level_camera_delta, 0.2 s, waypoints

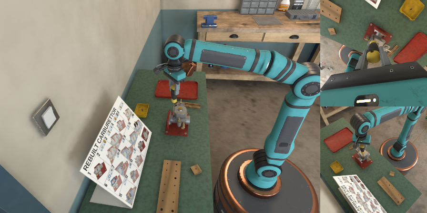R 44 587 776, 0 100 0, -55 -1 83, 31. Camera 871, -3 66 75, 100 4 0

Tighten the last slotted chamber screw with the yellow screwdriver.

R499500499500560499491
